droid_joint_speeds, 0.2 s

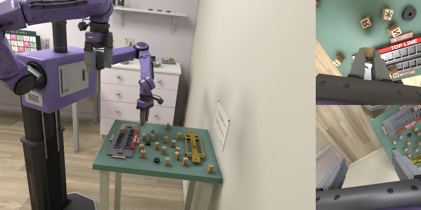R joints 158 38 59 100 98 125 -172, 392 -163 452, 0 0 -100, 0 100 0, 94. L joints 116 59 51 125 68 82 29, 409 223 88, 0 0 -100, -16 -99 0, 18. Torso joints 831. Base. Camera 906 -857 666, -34 86 -38, 91 40 10

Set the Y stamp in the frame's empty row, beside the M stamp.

[0.00, 0.00, 0.00, 0.00, 0.00, 0.00, 0.00, 0.00, 0.04, -0.41, 0.00, 0.21, 0.07, -0.17, -1.41, 1.00, 0.000, 0.000, 0.000, 0.00]
